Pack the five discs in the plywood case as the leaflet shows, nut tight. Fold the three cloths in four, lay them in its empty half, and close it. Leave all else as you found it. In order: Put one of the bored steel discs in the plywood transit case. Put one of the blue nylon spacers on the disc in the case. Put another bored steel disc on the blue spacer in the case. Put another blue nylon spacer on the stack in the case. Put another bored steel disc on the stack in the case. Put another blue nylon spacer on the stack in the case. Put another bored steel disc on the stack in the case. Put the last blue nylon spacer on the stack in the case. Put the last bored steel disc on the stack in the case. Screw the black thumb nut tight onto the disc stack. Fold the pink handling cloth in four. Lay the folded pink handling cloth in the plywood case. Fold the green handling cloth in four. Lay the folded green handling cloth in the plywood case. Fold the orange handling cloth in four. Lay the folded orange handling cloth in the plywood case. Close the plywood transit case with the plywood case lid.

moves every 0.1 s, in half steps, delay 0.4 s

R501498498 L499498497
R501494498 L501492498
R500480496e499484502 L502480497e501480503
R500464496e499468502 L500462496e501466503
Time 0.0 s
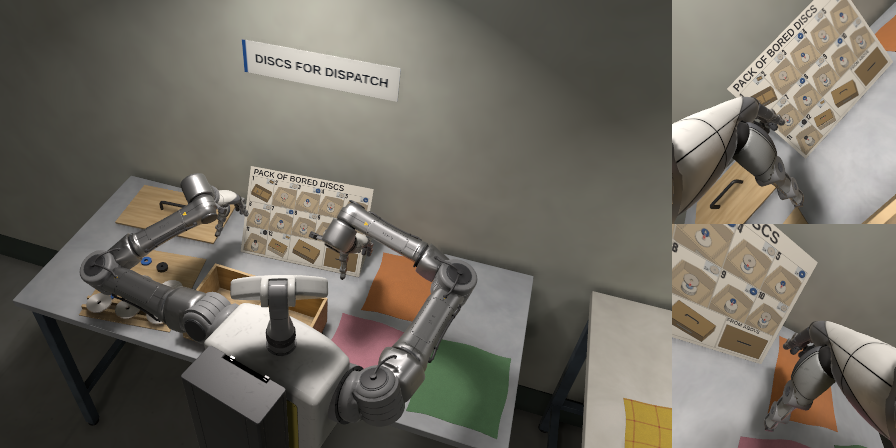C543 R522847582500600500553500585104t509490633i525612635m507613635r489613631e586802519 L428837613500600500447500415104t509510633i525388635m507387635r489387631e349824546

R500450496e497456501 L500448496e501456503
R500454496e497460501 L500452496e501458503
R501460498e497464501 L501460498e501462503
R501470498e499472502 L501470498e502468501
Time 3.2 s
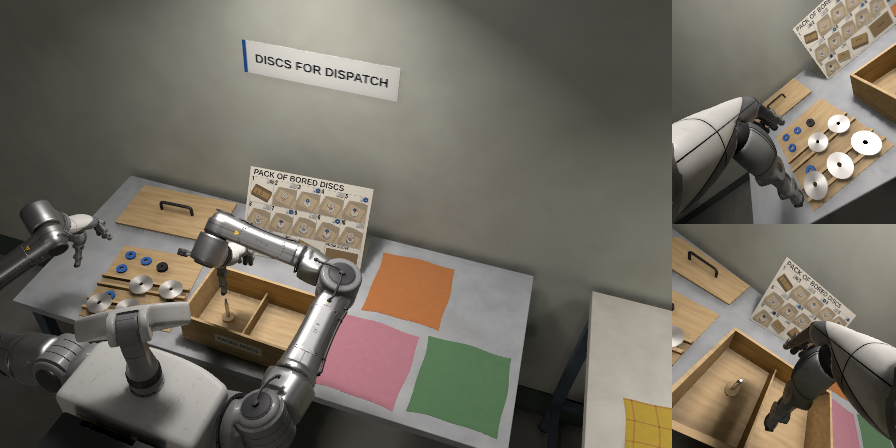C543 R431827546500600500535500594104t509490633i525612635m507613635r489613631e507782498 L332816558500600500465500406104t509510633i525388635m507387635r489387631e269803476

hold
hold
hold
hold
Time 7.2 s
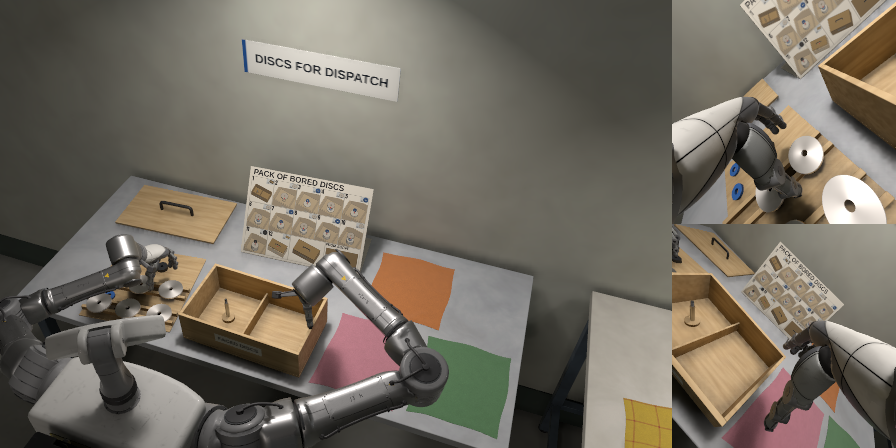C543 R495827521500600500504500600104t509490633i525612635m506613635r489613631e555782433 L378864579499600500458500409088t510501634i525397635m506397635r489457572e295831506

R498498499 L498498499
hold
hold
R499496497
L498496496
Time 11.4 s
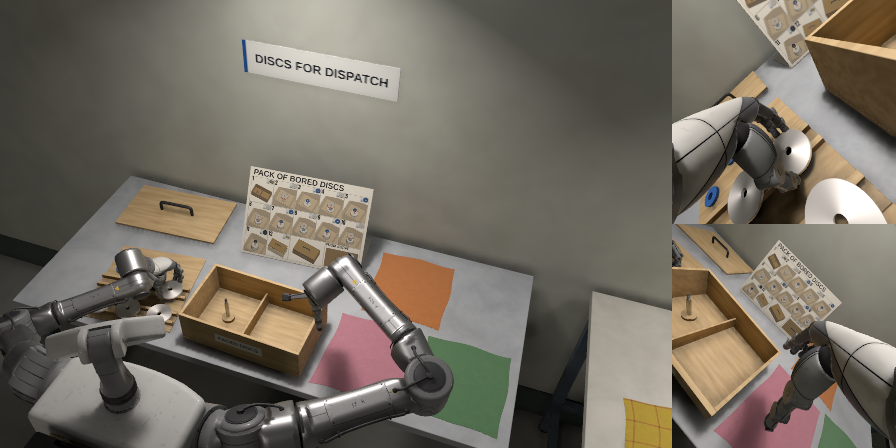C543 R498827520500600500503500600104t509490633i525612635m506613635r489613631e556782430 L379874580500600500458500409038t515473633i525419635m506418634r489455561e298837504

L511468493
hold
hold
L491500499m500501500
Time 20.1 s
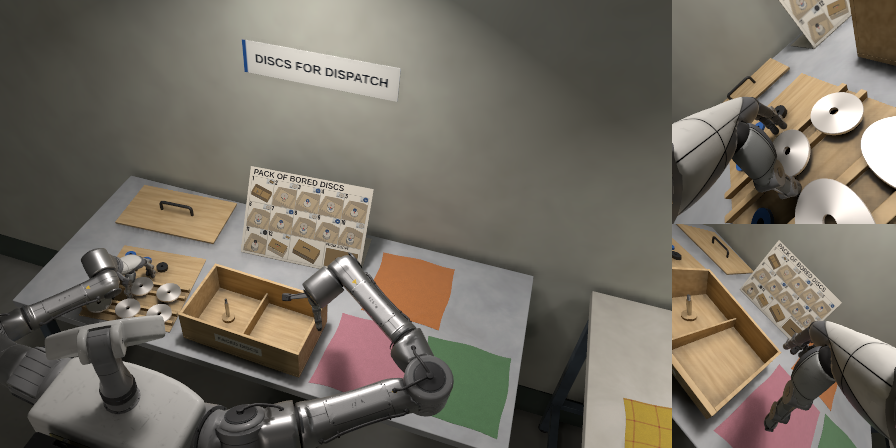C543 R498827520500600500503500600104t509490633i525612635m506613635r489613631e556782430 L355878583501600503460504408085t510500634i526398635m507398635r489457572e284833493

Lt501493500i499506500m500507500
Lt502490500i500509500m500510500
Lt501494500i500510500m500510500
Lt500500501i500505500m500505500
Lt500497500i500501500m500500501
Lt501489500i500501500m500501500r500500498
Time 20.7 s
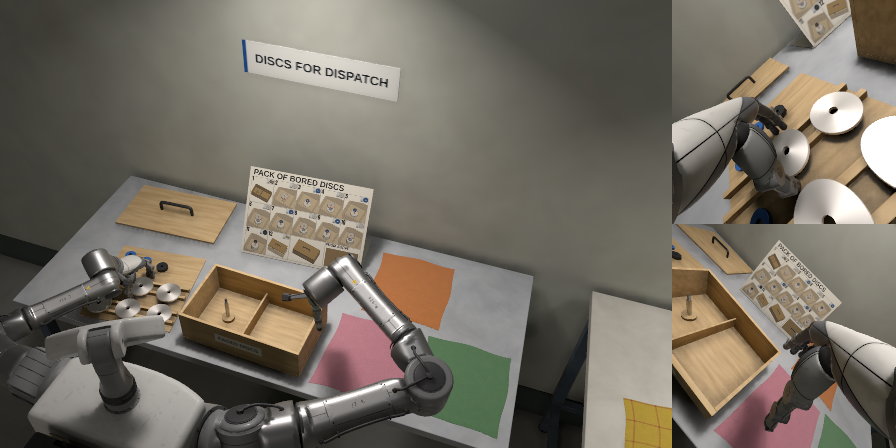C543 R498827520500600500503500600104t509490633i525612635m506613635r489613631e556782430 L355878583501600503460504408076t511495634i525403635m507403635r489457572e284833493

Lt501483499i500504500m500504499r500500497
Lt501483499i499507500m500507499r500500497
Lt501484499i499509500m500509499r500500497
Lt501485499r500500497
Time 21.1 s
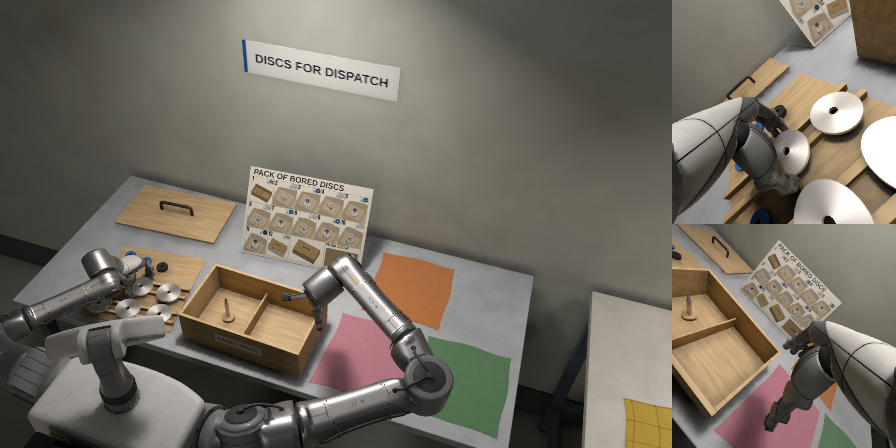C543 R498827520500600500503500600104t509490633i525612635m506613635r489613631e556782430 L355878583501600503460504408070t511494634i526408635m507407635r489457572e284833493

Lt501485499r500500497
Lt501484499r500500497
L499496497t501484499r500499497
L499492497t501484499r500499497
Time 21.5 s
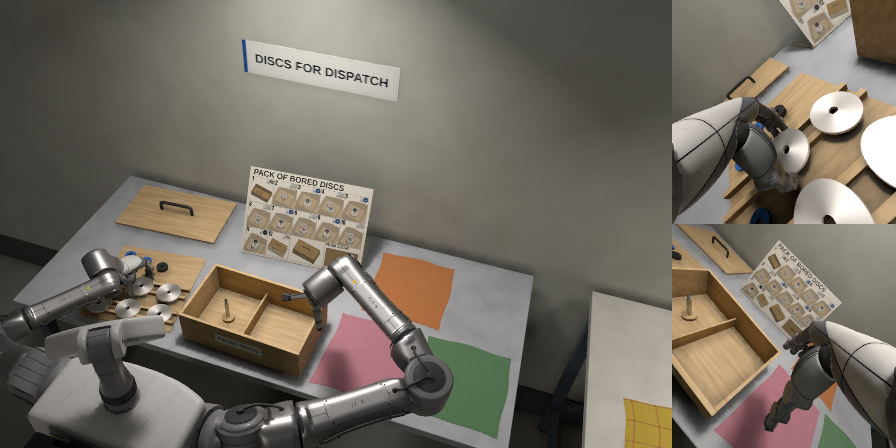C543 R498827520500600500503500600104t509490633i525612635m506613635r489613631e556782430 L355878583501600503460504408067t512491634i526407635m507407635r490457567e284833493

L499486497t501484499r500499497
L501484498t501484499
L501486498t501484499r500499499
L499488497t501484499r499498499
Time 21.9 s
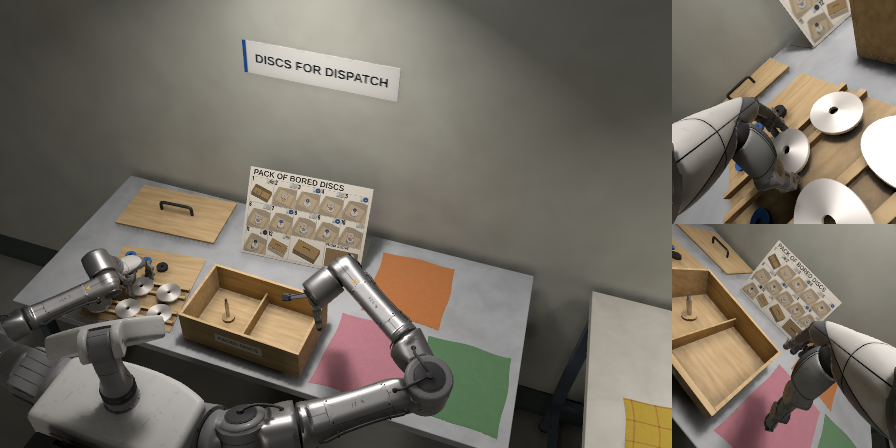C543 R498827520500600500503500600104t509490633i525612635m506613635r489613631e556782430 L355878583501600503460504408067t512491634i526407635m507407635r489456563e284833493

L499492497t501484499
Lt501484499
Lt501484499
Lt500484499
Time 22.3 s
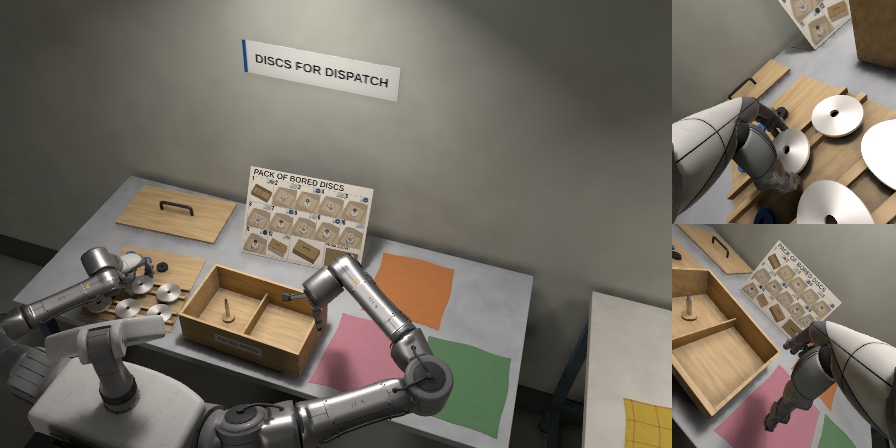C543 R498827520500600500503500600104t509490633i525612635m506613635r489613631e556782430 L355876583501600503460504408067t512491634i526407635m507407635r489454561e284832493

Lt500484499
Lt500484499
Lt500484499
Lt500484499
Lt500484499
Lt500484499
Lt500484499
Lt500484499
Lt500484499
Lt500484499
Lt500484499
Lt500484499
Lt500484499
Lt500484499
Lt500484499
Lt500484499
Lt500484499
Lt500484499
L501492498t500484499
L502482497t500484499
L506468494t500484499
L511450493t500484499
L518438489t500484499
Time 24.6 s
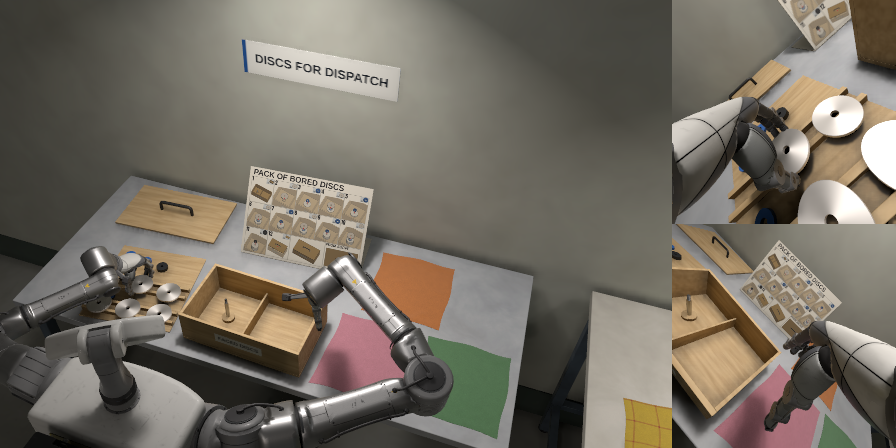C543 R498827520500600500503500600104t509490633i525612635m506613635r489613631e556782430 L355876583501600503460504408067t512491634i526407635m507407635r489453560e284832493

L530438485498500499500t500484499
L540442479t500484499
L552448474t500484499
L557454473t500484499
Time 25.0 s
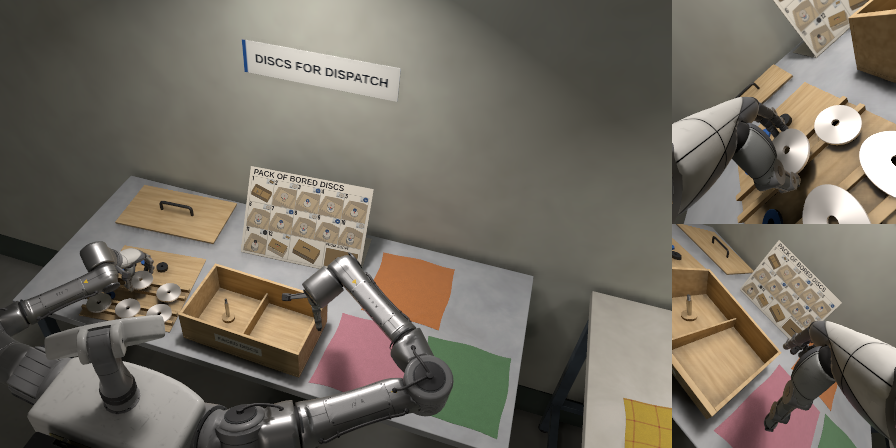C543 R498827520500600500503500600104t509490633i525612635m506613635r489613631e556782430 L358867582501600504460504408067t512491634i526407635m507407635r489453560e283828495

L558456471t500484499
L558458471t500484499
L561462470t500484499
L563468471t500484499
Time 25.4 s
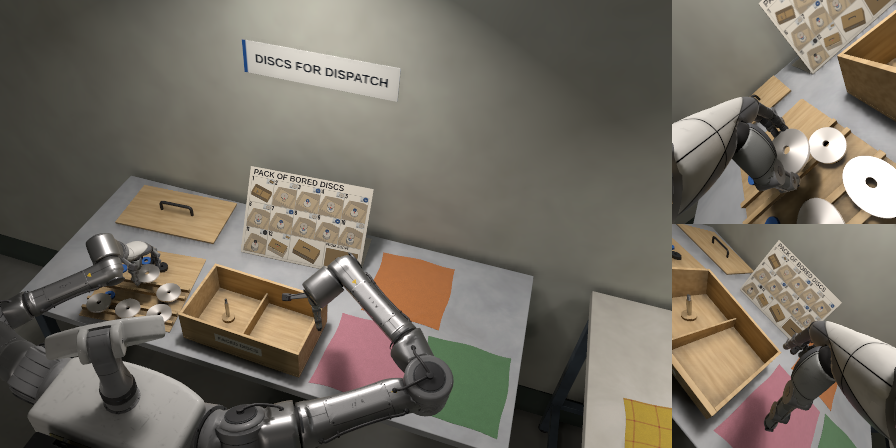C543 R498827520500600500503500600104t509490633i525612635m506613635r489613631e556782430 L368856578502600503460503408067t512491634i526408635m507407635r489453560e287826501

L565474471t500484499
L567480472t500484499
L568488470t500484499
L568494470t500484499
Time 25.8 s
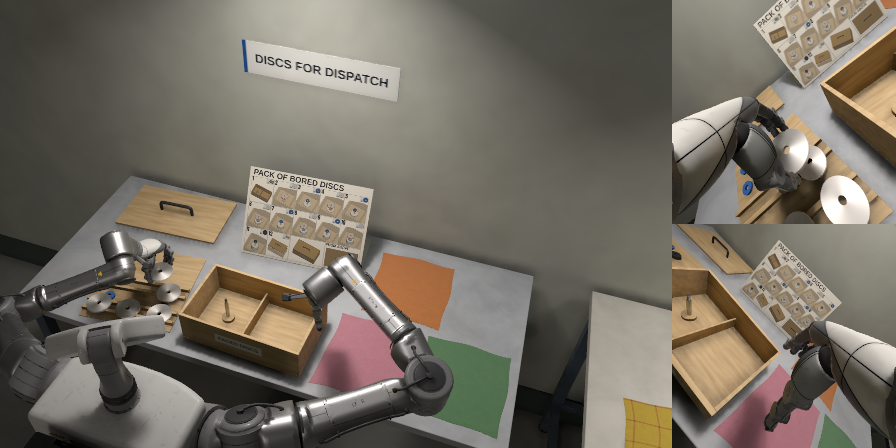C543 R498827520500600500503500600104t509490633i525612635m506613635r489613631e556782430 L380849572502600503460503408067t512491634i526408635m507407635r489453560e294827507

L568496470t500484499
L571496469t500484499
L571496469t500484499
L571498469t500484499
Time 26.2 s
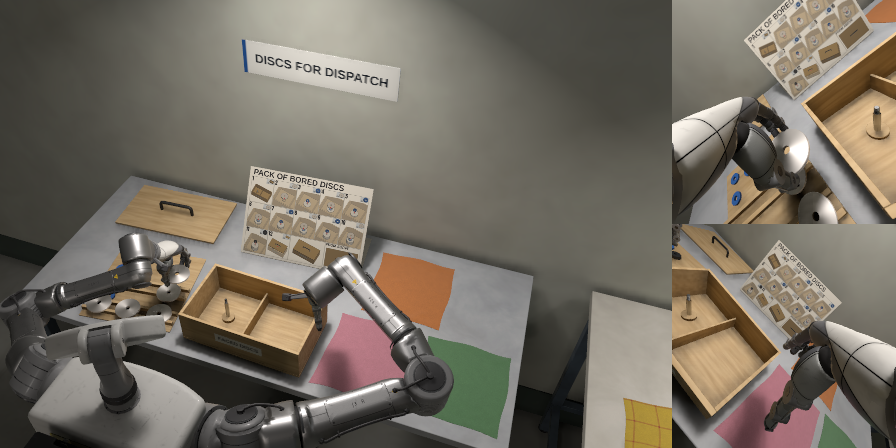C543 R498827520500600500503500600104t509490633i525612635m506613635r489613631e556782430 L395847566501600503460503408067t512491634i526408635m507407635r489453560e305830514

L570498471t500484499
L568496470t500484499
L568498470t500484499e565502519
L563504471t500484499
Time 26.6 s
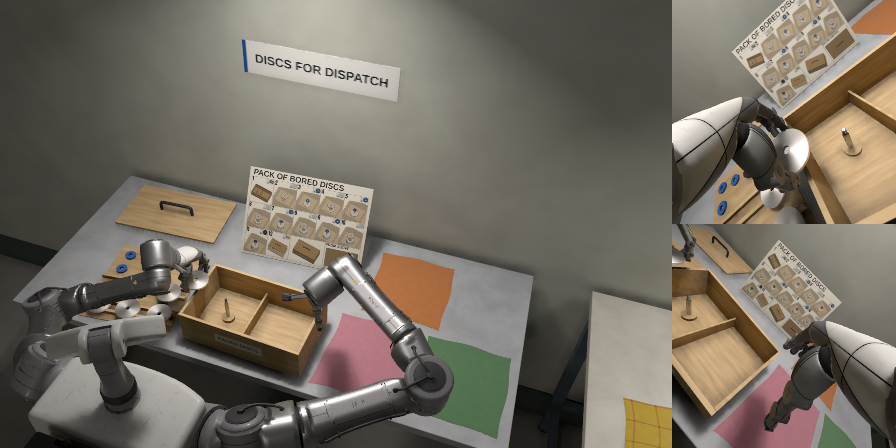C543 R498827520500600500503500600104t509490633i525612635m506613635r489613631e556782430 L410847561501600503460503408067t512491634i526408635m507407635r489453560e319833520

L544518479t500484499
L524532486t500484499
L508534493t500484499
L499526497t500484499
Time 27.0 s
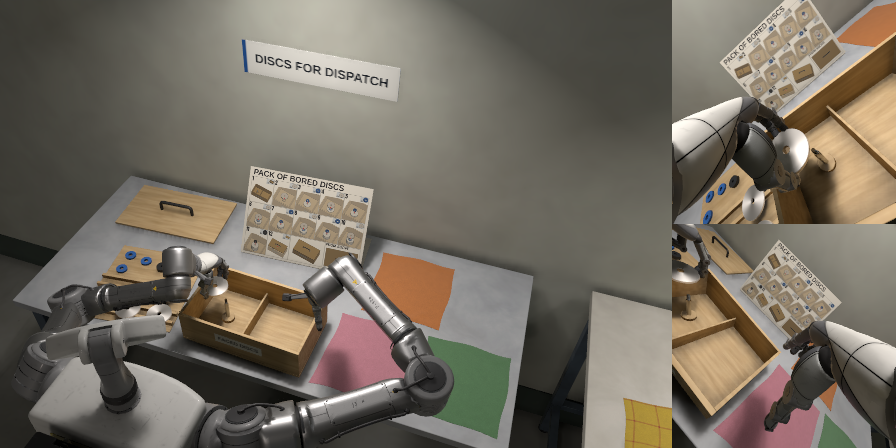C543 R498827520500600500503500600104t509490633i525612635m506613635r489613631e556782430 L425847555501600503460503408067t512491634i526408635m507407635r489453560e333834523

L497514498t500484499
Lt500484499
Lt500484499
L498496499t500484499
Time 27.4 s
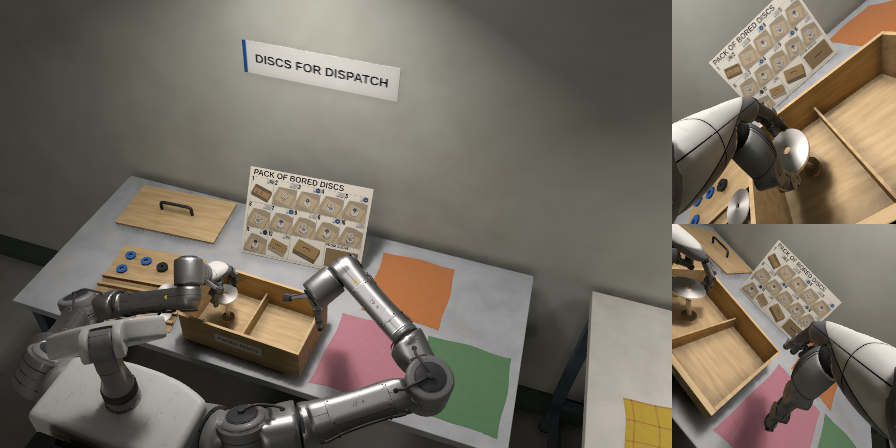C543 R498827520500600500503500600104t509490633i525612635m506613635r489613631e556782430 L428854554501600503460503408067t512491634i526408635m507407635r489453560e335838522

Lt500484499
Lt500484499
Lt499484499
Lt499484499
L497498498t499484499m501508499
Lt499484499
Lt499484499
Lt499484499m500508499
Lt500484499
Lt500484499
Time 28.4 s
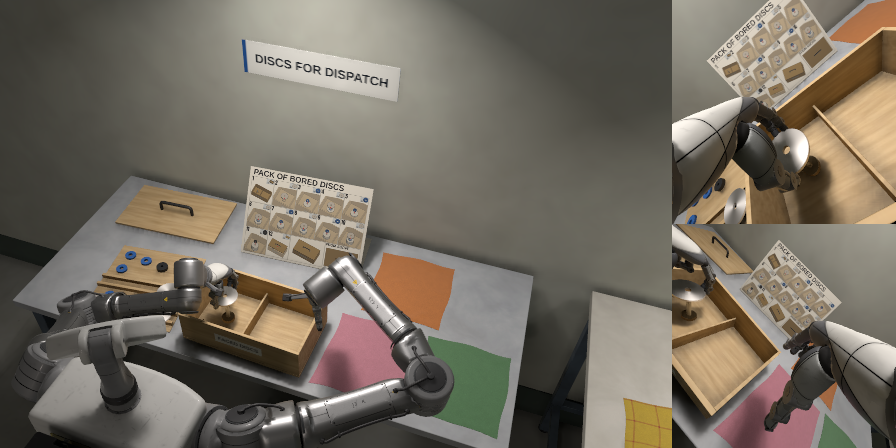C543 R498827520500600500503500600104t509490633i525612635m506613635r489613631e556782430 L428855554502600503460503408067t512491634i526408635m507407635r489453560e335839521

L498498499t500484499
L498500499t500484499
L498504499t500484499
L498506499502500501500t500484499
L498508499t500484499
L498510499t500484499
L498510499t500484499
L498508499t500484499
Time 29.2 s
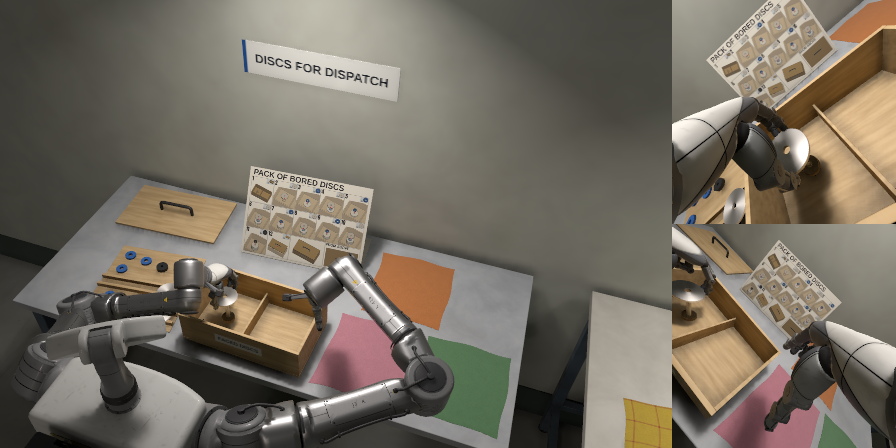C543 R498827520500600500503500600104t509490633i525612635m506613635r489613631e556782430 L428856554501600503460503408067t512491634i526408635m507407635r489453560e335839521

L498508499t500484499
L498508499t500484499
L498508499t500484499
L498508499t500484499
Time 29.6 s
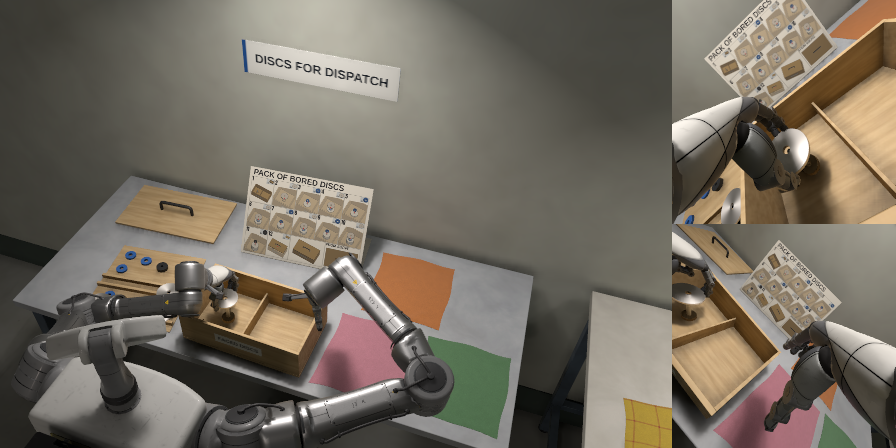C543 R498827520500600500503500600104t509490633i525612635m506613635r489613631e556782430 L428858554501600503460503408067t512491634i526408635m507407635r489453560e334840520

L499510497t500484499
L499510497t500484499
L497508498t500484499
L497508498t500484499
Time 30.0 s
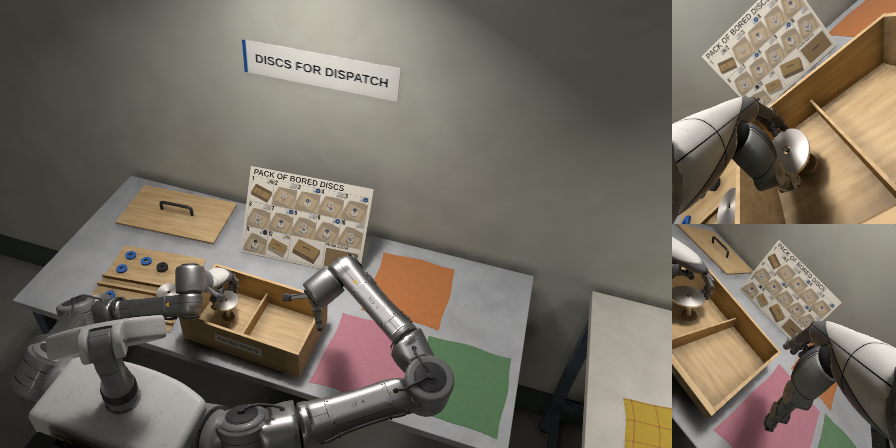C543 R498827520500600500503500600104t509490633i525612635m506613635r489613631e556782430 L428861554501600503460503408067t512491634i526408635m507407635r489453560e334841519

L498508499t500484499
L498506499t500484499
L498502499t500484499
Lt500484499
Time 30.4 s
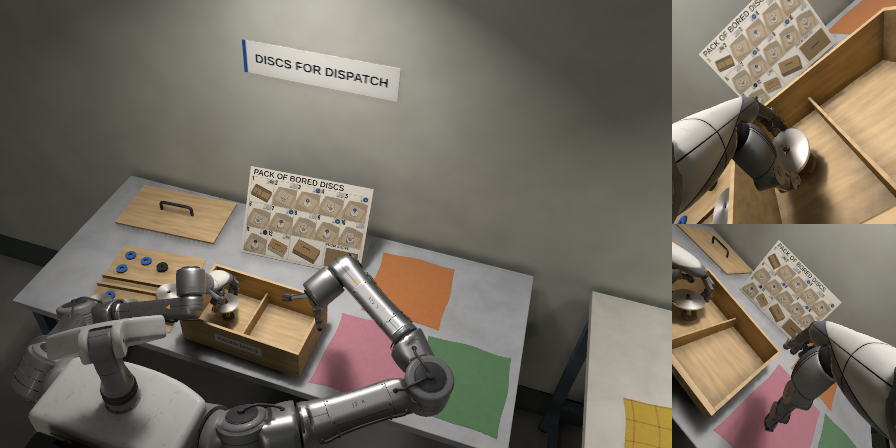C543 R498827520500600500503500600104t509490633i525612635m506613635r489613631e556782430 L428863554501600503460503408067t512491634i526408635m507408635r489453560e334843518

Lt500484499
Lt500484499
Lt500484499
Lt501484499
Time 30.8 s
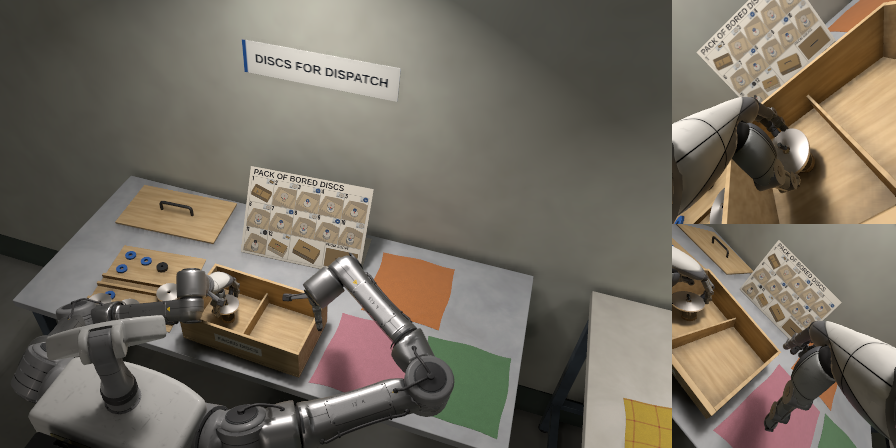C543 R498827520500600500503500600104t509490633i525612635m506613635r489613631e556782430 L428865554501600503460503408067t512491634i526408635m507408635r489453560e334843518

L497500498t501484499
L497502498t501484499
L498504499t501484499
L498506499t501484499
L498508499t501484499
L498508499t501484499
L498508499t501484499
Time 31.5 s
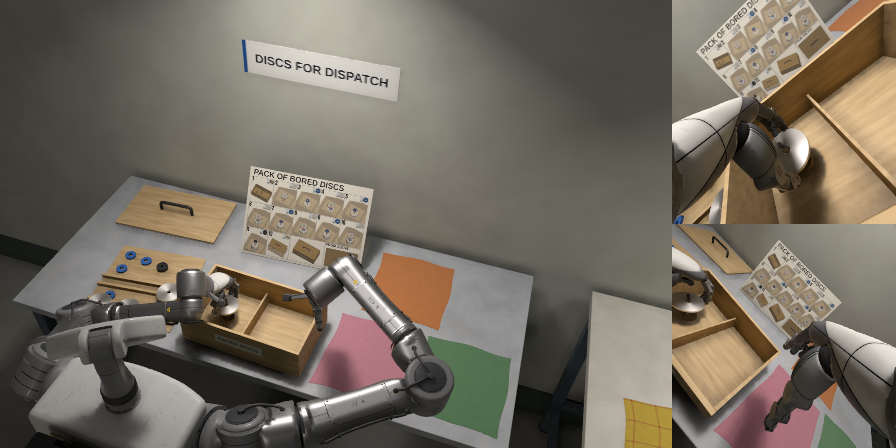C543 R498827520500600500503500600104t509490633i525612635m506613635r489613631e556782430 L428865554501600503460503408067t512491634i526408635m507408635r489453560e333844518

L498508499t501484499
L498508499t501484499
L497508498t501484499
L497510498t501484499
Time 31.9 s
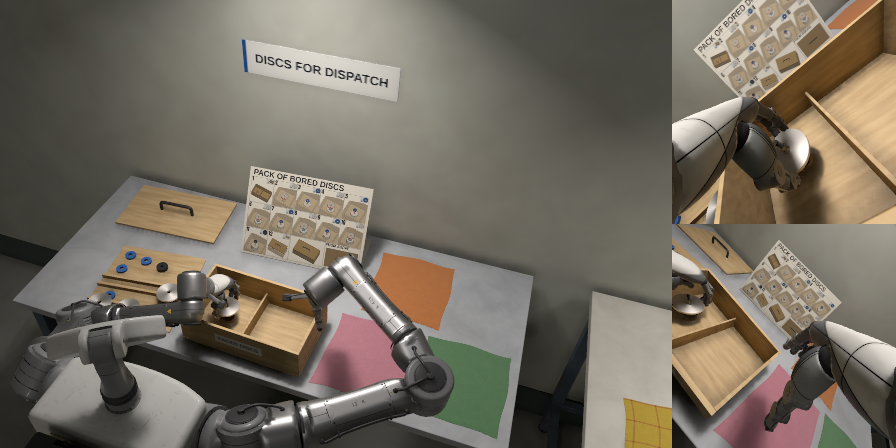C543 R498827520500600500503500600104t509490633i525612635m506613635r489613631e556782430 L428867554501600503460503408067t512491634i526408635m507408635r489453560e333845517

L498510499t501484499
L498508499t501484499
L498508499t501484499
L498508499501500498500t501484499e496498500
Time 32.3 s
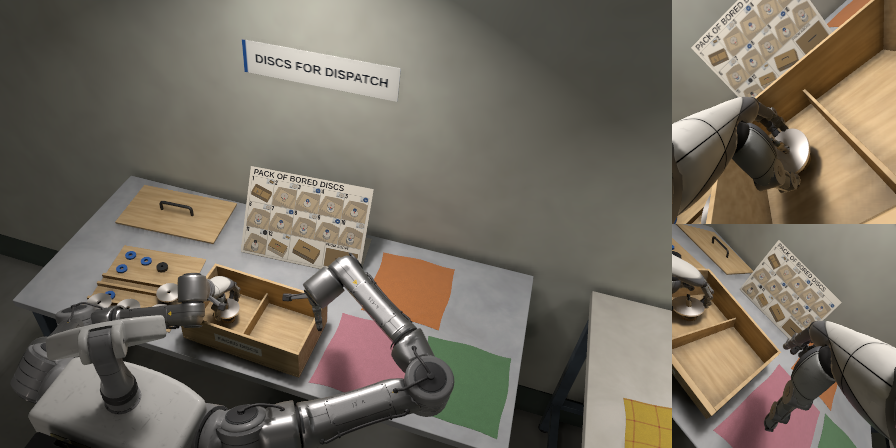C543 R498827520500600500503500600104t509490633i525612635m506613635r489613631e556782430 L428870554501600503460503408067t512491634i526408635m507408635r489453560e333846516

L498508499t501484499m499508499
L497508498t501484499
L497508498t501484499
L498508499t501484499m500508499
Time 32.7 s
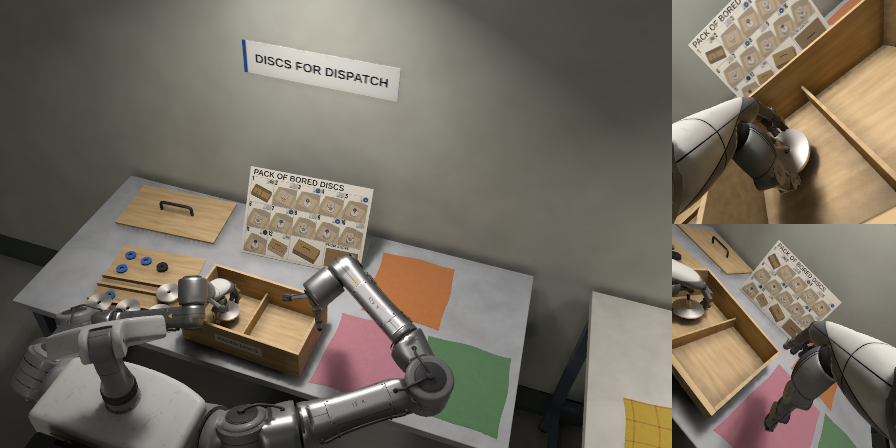C543 R498827520500600500503500600104t509490633i525612635m506613635r489613631e556782430 L428872554501600503460503408067t512491634i526408635m507408635r489453560e332846515

L498508499t501484499
L498508499t501484499
L498508499t501484499
Lt501484499
